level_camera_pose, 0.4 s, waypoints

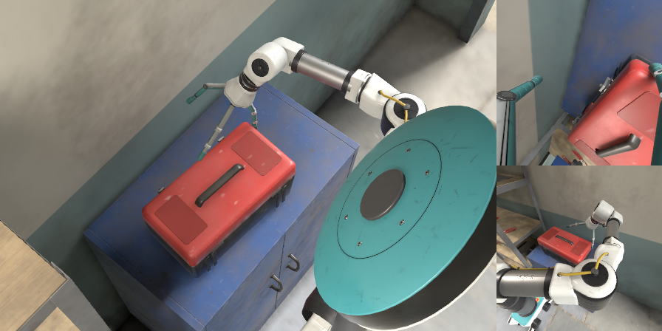R -108 1560 934, -53 84 -13, 61 27 -74, 175, tips 0 -90 199, 119 70 176, -120 69 177. Base. Camera 2670, 0 89 46, 100 0 0
R473890483447584487561527426175t500500500i500500500m500500500 B500500500

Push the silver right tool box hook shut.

R473885486447584487561527425175i500496503
